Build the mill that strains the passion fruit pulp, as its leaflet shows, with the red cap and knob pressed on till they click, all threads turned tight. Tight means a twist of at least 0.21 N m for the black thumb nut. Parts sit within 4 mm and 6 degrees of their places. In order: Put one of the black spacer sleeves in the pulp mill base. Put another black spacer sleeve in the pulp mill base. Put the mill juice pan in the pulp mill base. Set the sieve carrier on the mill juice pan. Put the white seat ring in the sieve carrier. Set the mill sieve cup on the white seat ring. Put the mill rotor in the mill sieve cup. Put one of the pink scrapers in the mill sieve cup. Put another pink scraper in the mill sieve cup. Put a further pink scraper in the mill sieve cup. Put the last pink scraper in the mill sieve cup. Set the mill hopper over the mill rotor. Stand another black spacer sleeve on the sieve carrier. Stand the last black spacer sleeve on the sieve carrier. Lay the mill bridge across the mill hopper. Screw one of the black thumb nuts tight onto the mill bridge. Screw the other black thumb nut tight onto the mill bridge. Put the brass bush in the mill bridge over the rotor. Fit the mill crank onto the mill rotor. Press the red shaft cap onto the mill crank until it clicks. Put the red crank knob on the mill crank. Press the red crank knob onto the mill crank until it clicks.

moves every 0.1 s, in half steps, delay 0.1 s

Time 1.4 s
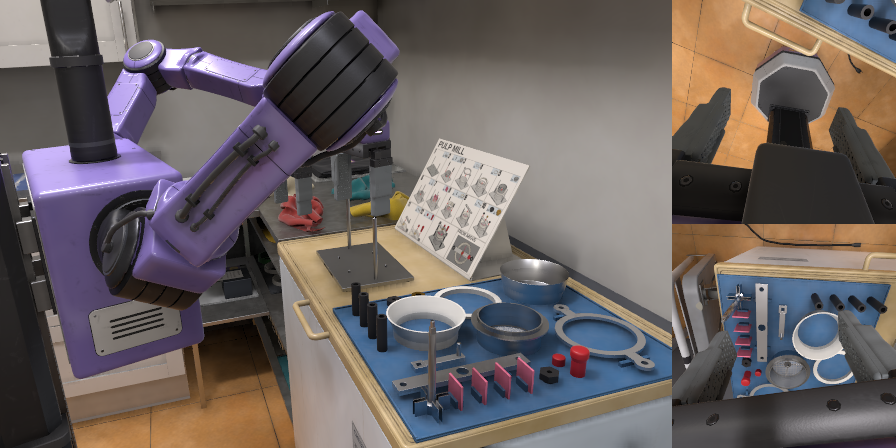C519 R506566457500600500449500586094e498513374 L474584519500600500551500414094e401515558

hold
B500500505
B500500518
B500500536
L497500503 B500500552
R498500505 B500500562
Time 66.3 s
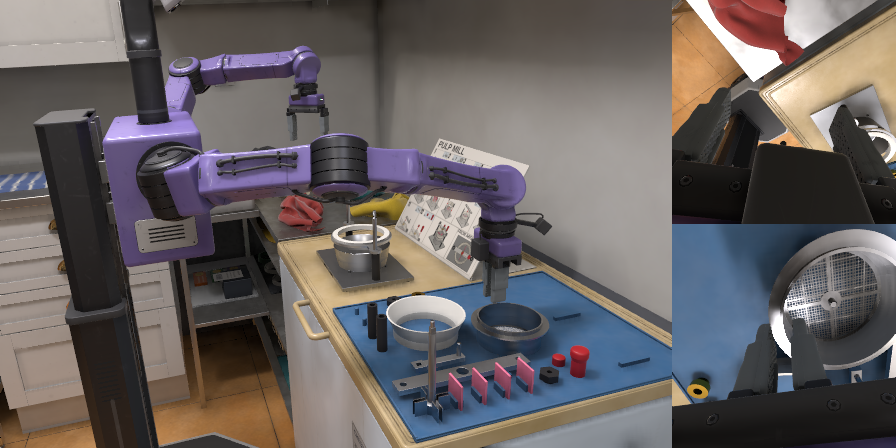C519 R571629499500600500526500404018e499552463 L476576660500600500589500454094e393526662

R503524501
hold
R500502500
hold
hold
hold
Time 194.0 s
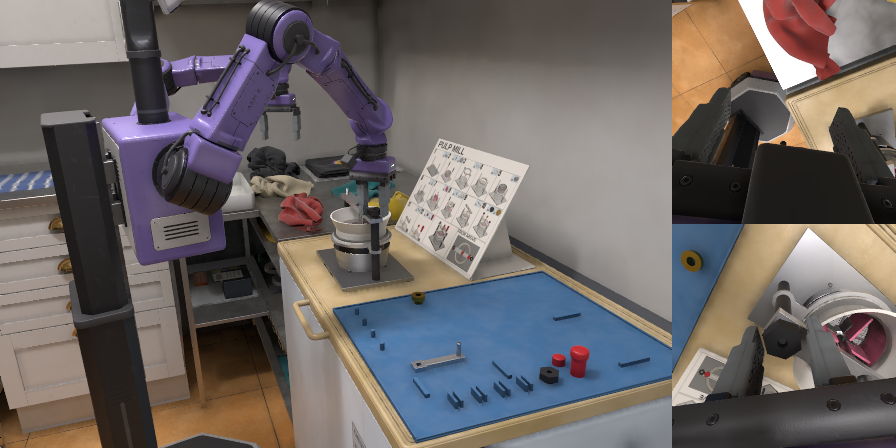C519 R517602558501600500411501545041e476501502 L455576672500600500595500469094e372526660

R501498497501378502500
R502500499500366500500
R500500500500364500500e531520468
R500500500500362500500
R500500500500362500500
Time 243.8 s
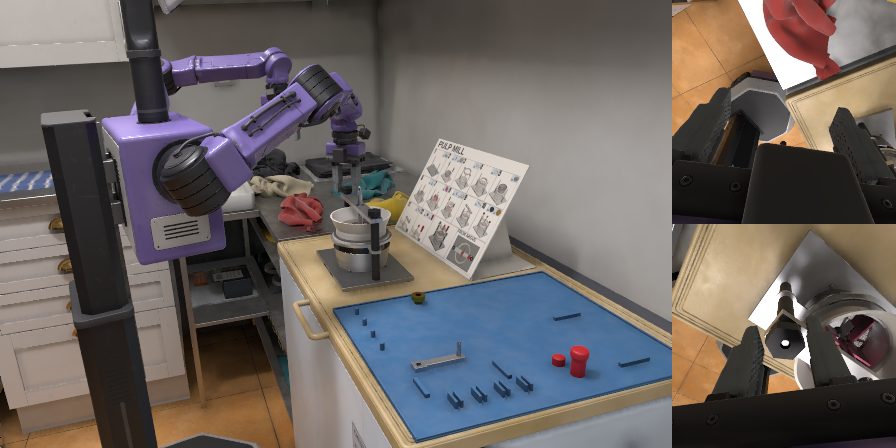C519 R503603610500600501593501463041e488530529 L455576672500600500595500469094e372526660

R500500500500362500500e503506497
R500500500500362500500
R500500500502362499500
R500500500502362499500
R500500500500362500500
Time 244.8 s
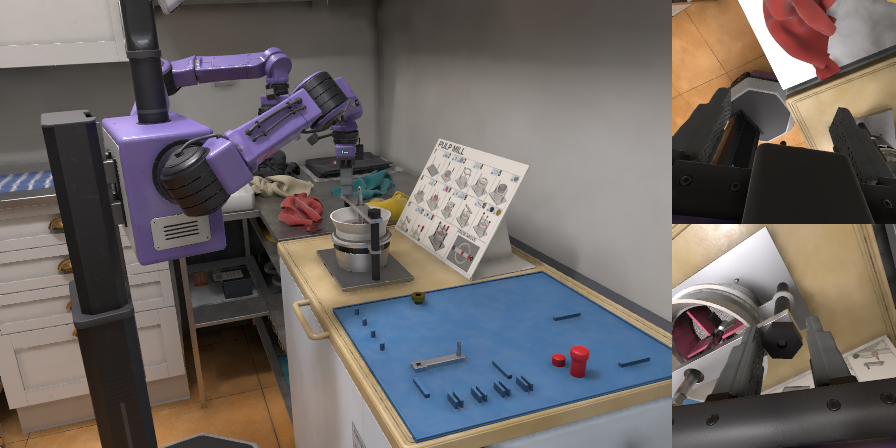C519 R503603610499600500496500600041e490533528 L455576672500600500595500469094e372526660

R500500500
hold
hold
hold
R500500500500504500460
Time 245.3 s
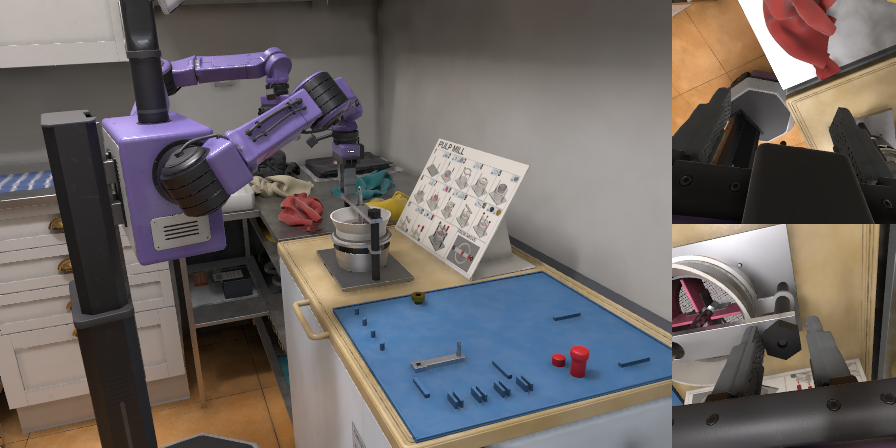C519 R503602610499600500473500596041e490533528 L455576672500600500595500469094e372526660

R500500500500516500500
R500500500500552500500
R501500502500592500500
R501500502500622500500
R501500502500634500500
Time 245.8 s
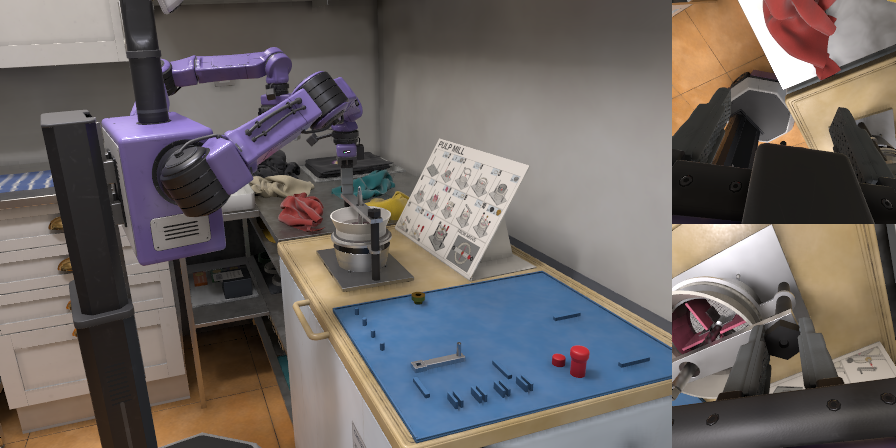C519 R503603610499600500505500600029e490533528 L455576672500600500595500469094e372526660

R501500502500638500500e492490503
R501500502500638500500
R501500502500640500500
R499500503500640500500
R499500503500640500500
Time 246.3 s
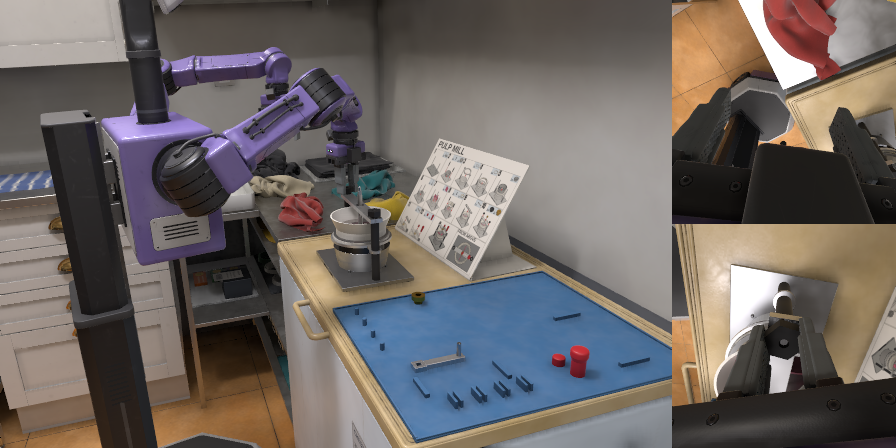C519 R503603610500600501591500541029e489531529 L455576672500600500595500469094e372526660

R499500503500638500500
R501500502501638502500
R501500502501638502500e491490505
R501500502501640502500
R501500502501640502500
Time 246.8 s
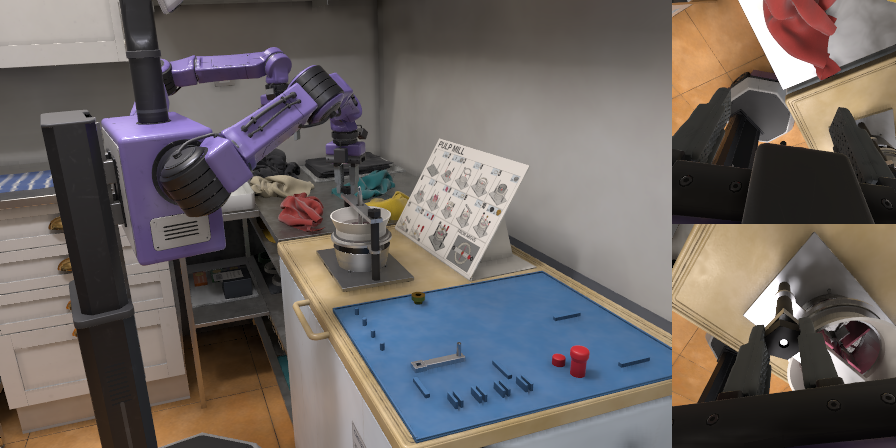C519 R503603610500600500584500446029e488530529 L455576672500600500595500469094e372526660

R501500502501640502500
R501500502501638502500
R501500502501638502500
R501500502501638502500e487488506
R501500502501638502500
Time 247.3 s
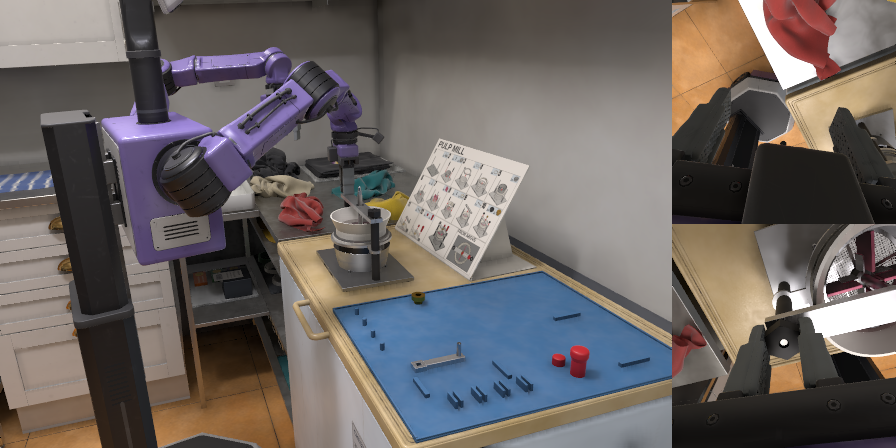C519 R503603610500600500509500400029e486529530 L455576672500600500595500469094e372526660

R501500502501638502500
R501500502500638500500
R501500502500638500500
R501500502500640500500
R501500502500640500500e484490508
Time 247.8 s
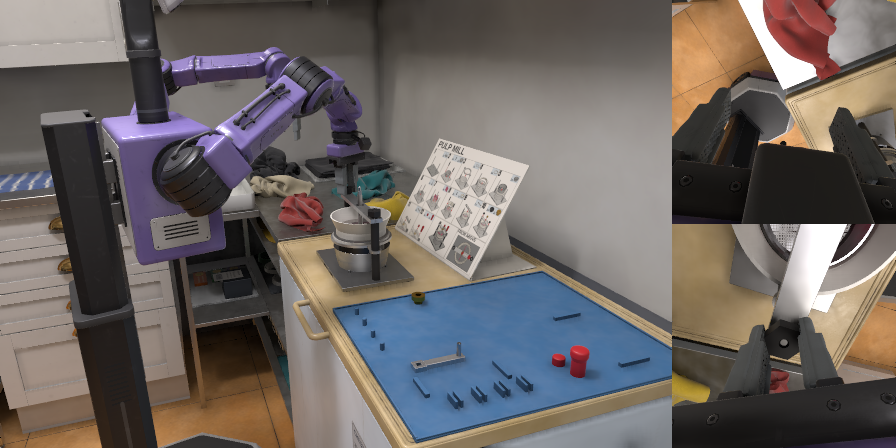C519 R503603610500600500421500438029e484526531 L455576672500600500595500469094e372526660

R501500502500638500500
R501500502500630500500
R501500502500594500500
hold
hold
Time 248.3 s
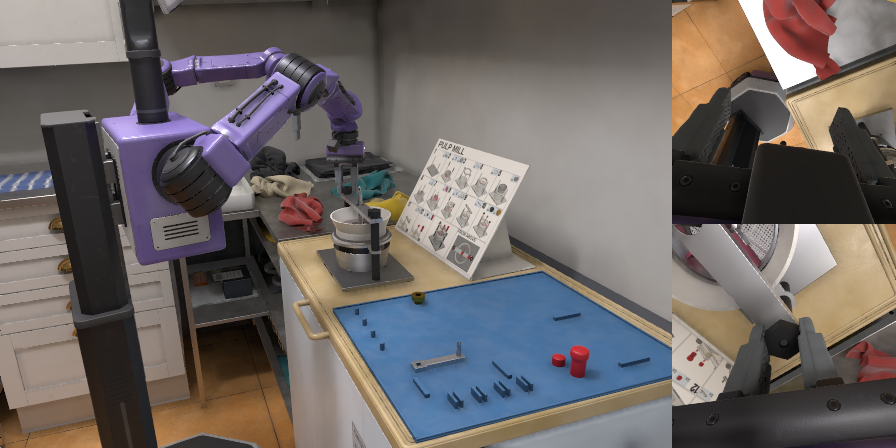C519 R503603610500600500402500521029e481524533 L455576672500600500595500469094e372526660

hold
hold
hold
R501498502500496500512
R501498502500486500500
R498500501500448500500
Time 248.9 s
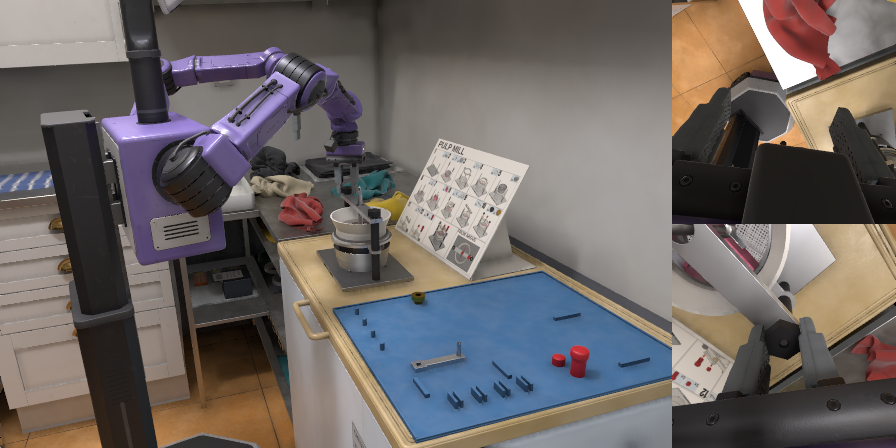C519 R503603610500600500403500525041e480524533 L455576672500600500595500469094e372526660

R499500498500408500500
R499500498500378500500e513508494
R499500498500366500500
R500500500500364500500
R500500500500362500500
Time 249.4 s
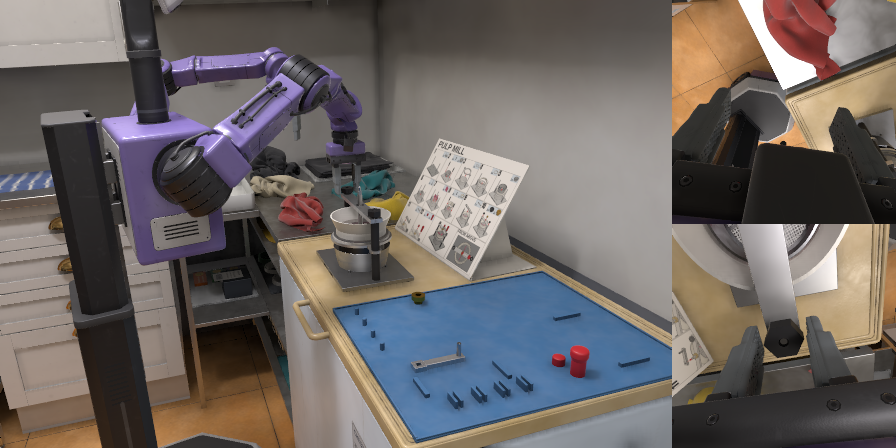C519 R503603610500600500407500464041e482526532 L455576672500600500595500469094e372526660

R500500500500362500500
R502500499500362500500e511508494
R500500500502362499500
R500500500502362499500
R500500500500362500500
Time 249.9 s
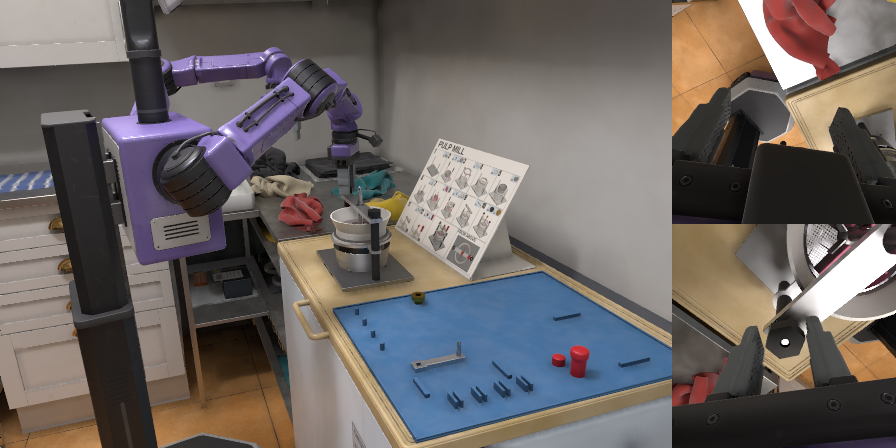C519 R503603610500600500480500402041e485528531 L455576672500600500595500469094e372526660

R500500500500362500500
R500500500500362500500
R500500500500362500500e505506496
R499500498500362500500
R500498500500362500500
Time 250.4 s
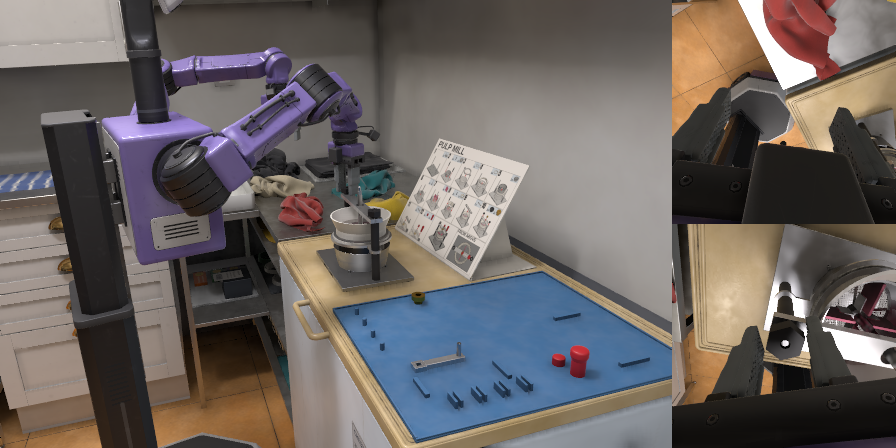C519 R503603610500600500571500430041e488530530 L455576672500600500595500469094e372526660

R500500500502362499500
R500500500502362499500
R500500500500362500500
R499500498500362500500
R500500500500362500500
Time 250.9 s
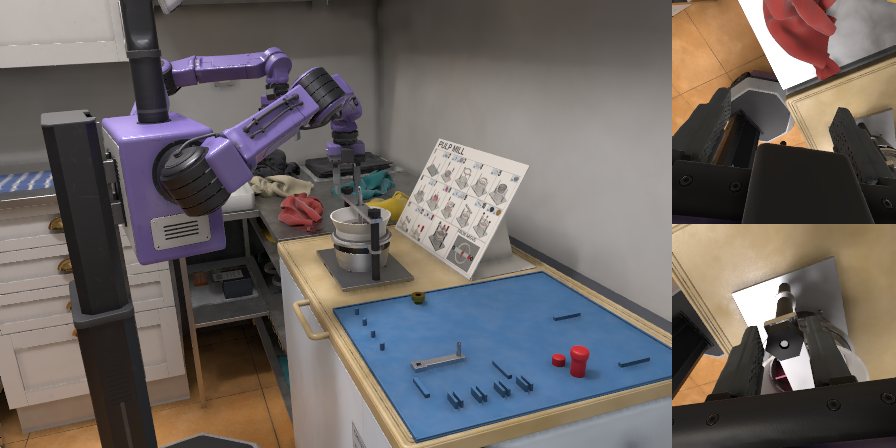C519 R503603610500600501598500522041e489532529 L455576672500600500595500469094e372526660

R500500500500362500500e502502499
R500500500500362500500
R500500500500362500500
R500500500500362500500
R499500498500368500500
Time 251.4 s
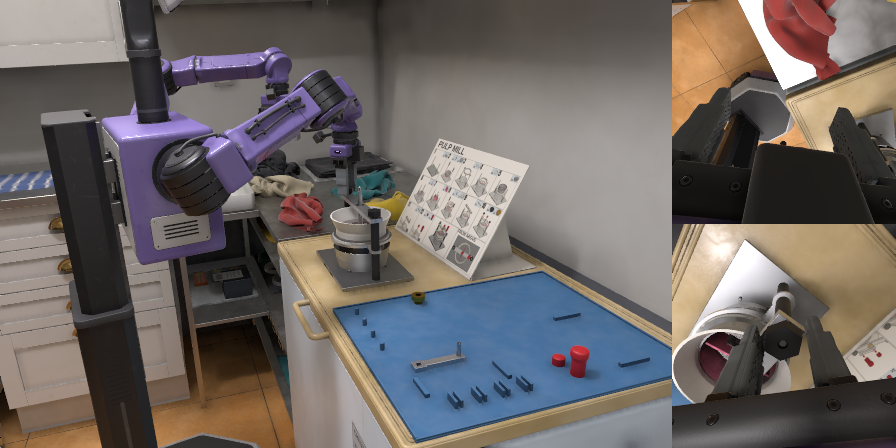C519 R503603610500600500534500594041e490533529 L455576672500600500595500469094e372526660

R499500498500406500500
R499500498500448500500
hold
hold
hold
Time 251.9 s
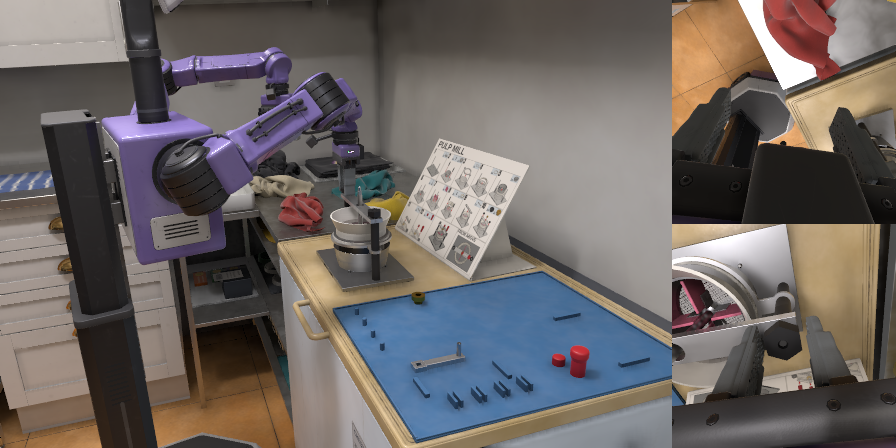C519 R503603610500600500473500596041e491534528 L455576672500600500595500469094e372526660

hold
R500498500500506500460
R500498500500516500500
R501498502500552500500
R501498502500590500500
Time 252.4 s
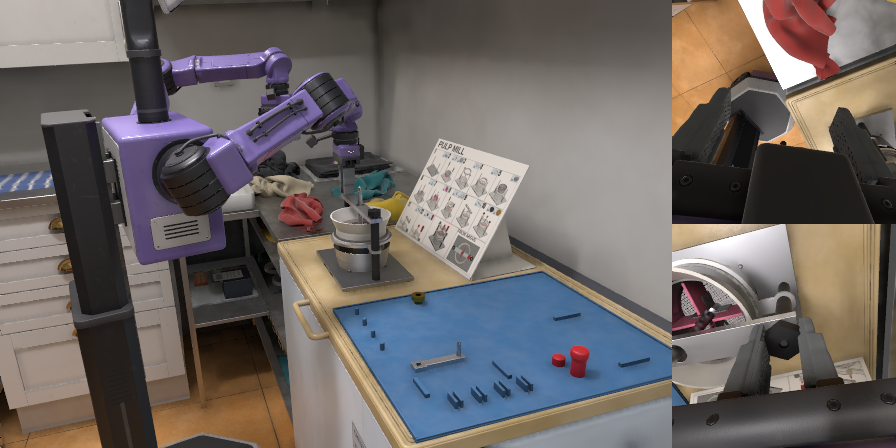C519 R503603610500600500478500598029e491534528 L455576672500600500595500469094e372526660

R501498502500622500500e492492503
R501500502500634500500
R501498502500638500500
R501498502500638500500
R501498502500640500500
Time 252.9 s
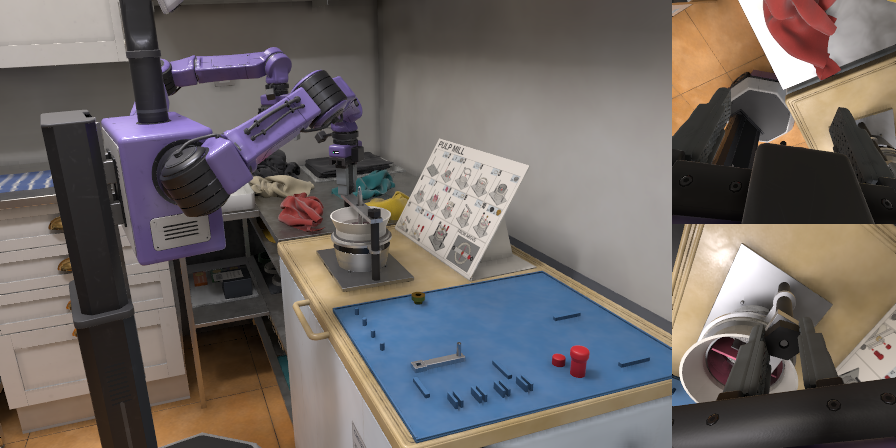C519 R503603610500600500560500580029e490533529 L455576672500600500595500469094e372526660

R501498502500640500500
R501498502500640500500e492490503
R500498500500638500500
R500498500500638500500
R500498500501638502500
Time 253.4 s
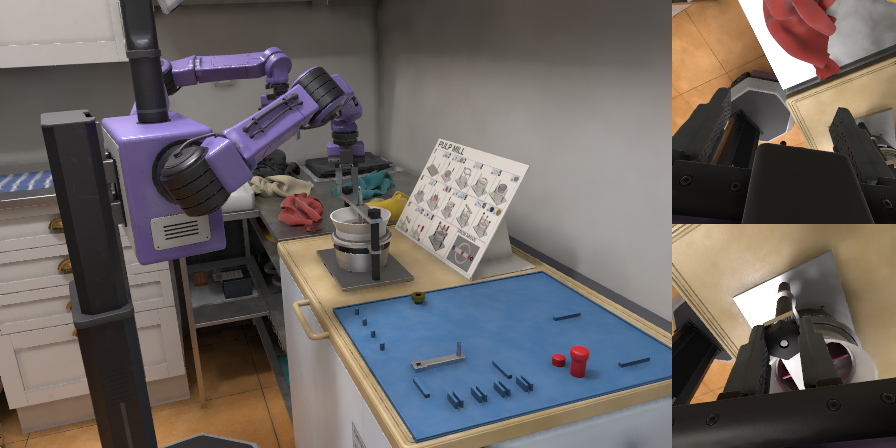C519 R503603610500600500600500492029e489531529 L455576672500600500595500469094e372526660

R500500500501638502500e489490506
R500500500501638502500
R499498503501640502500
R499498503501640502500
R499498503501638502500
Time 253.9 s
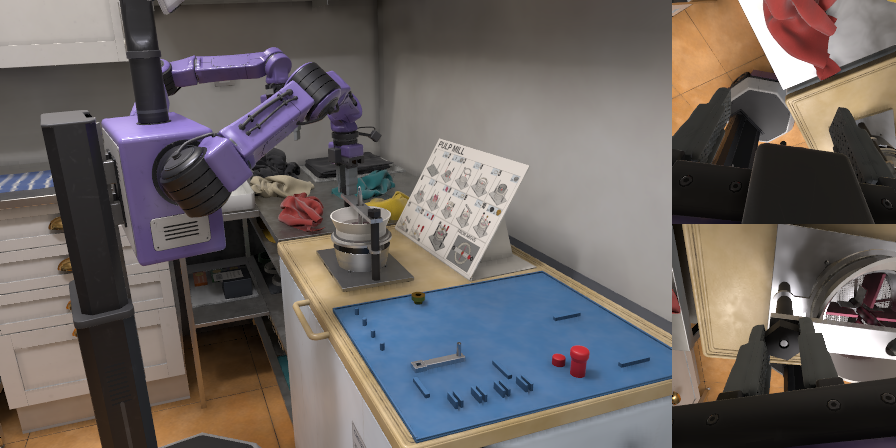C519 R503603610500600500547500412029e487529530 L455576672500600500595500469094e372527660

R499498503501638502500
R499498503500638500500
R499498503500638500500
R499498503501638502500e486486507
R499498503501638502500
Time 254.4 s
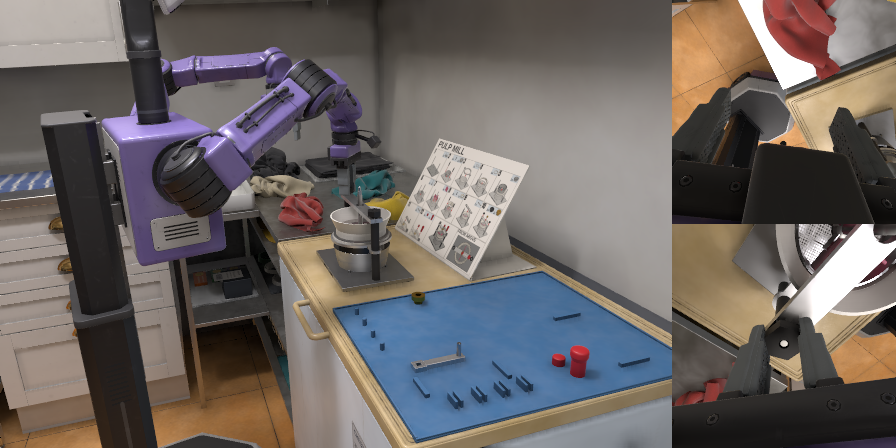C519 R503603610500600500443500418029e484527531 L455576672500600500595500469094e372526660

R499498503501638502500
R499498503500638500500
R499498503500638500500
R499498503501632502500
R501498502501594502500
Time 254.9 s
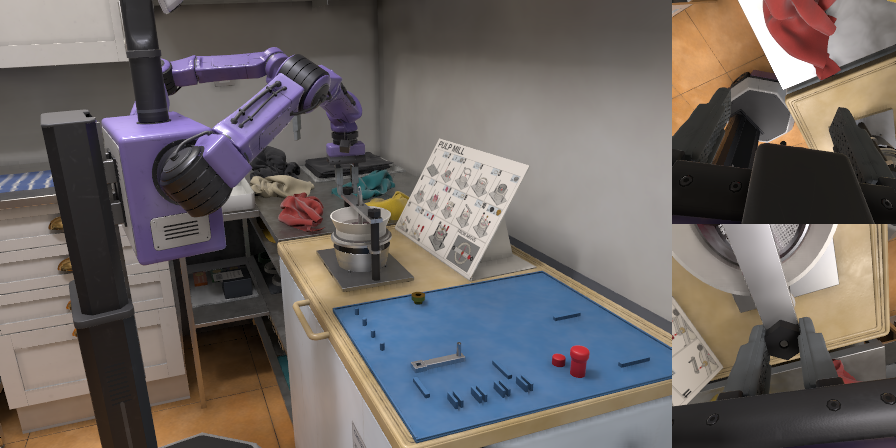C519 R503603610500600500400500493029e482525532 L455576672500600500595500469094e372526660

R501498502501552502500
hold
hold
hold
hold
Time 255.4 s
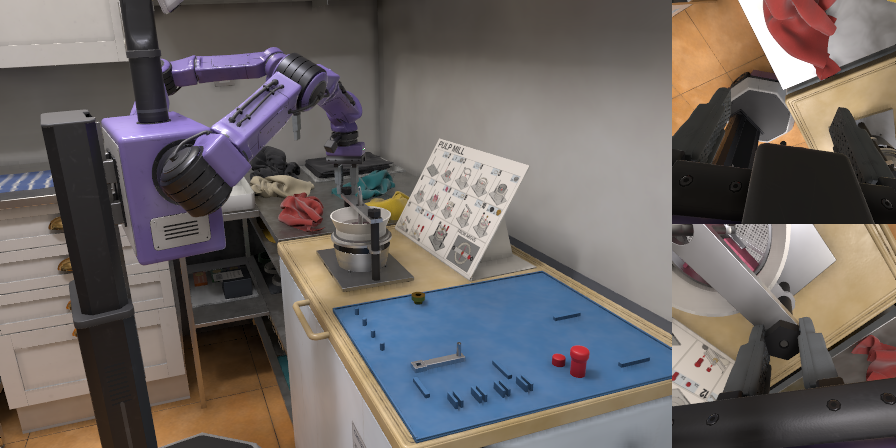C519 R503603610500600500403500525029e481524533 L455576672500600500595500469094e372526660

R499498503500496500512
R499498503500486500500
R498500501501454502500
R500502500501422502500e507506496
R499500498501398502500
R502500499500388500500
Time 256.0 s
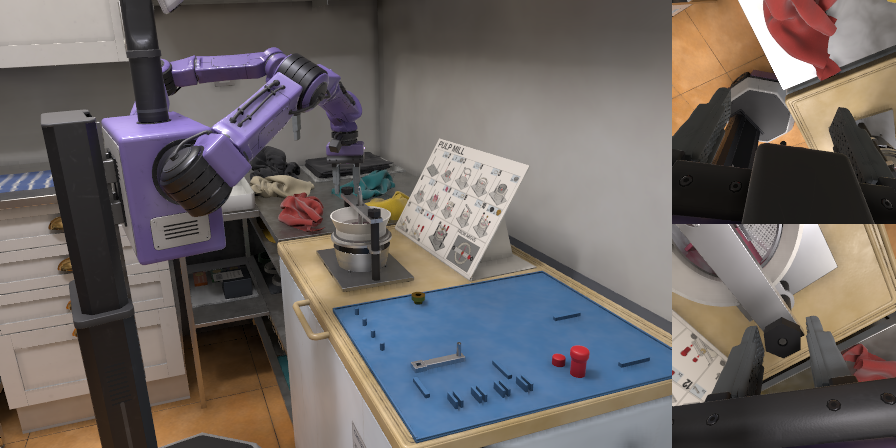C519 R502603611500600500400500505041e481525532 L455576672500600500595500469094e372526660

R500500500500384500500
R500500500500390500500
R500500500500420500500
hold
hold
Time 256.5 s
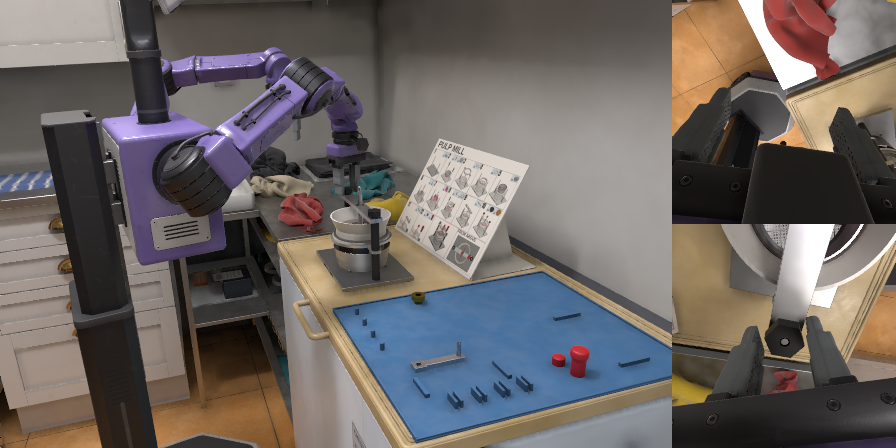C519 R503603611499600500425500434041e484527531 L455576672500600500595500469094e372526660

hold
hold
R499500498500504500460
R499500498500512500500
R500500500502540499500
